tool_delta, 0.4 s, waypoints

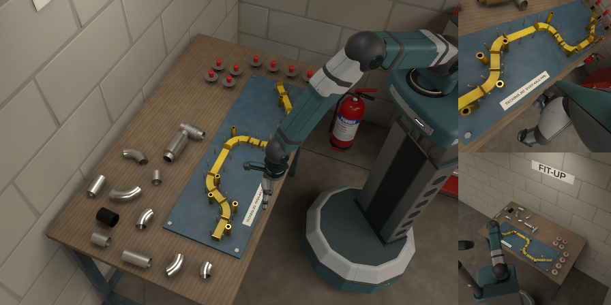R 119 1192 696, -12 80 -59, 15 60 78, 37, tips 15 11 125, 16 82 125, 6 44 75. Base. Camera 2162, 0 80 60, 100 0 0

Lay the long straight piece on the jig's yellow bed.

R501500501500500500499t500500500i500500500m500500500 B608501514
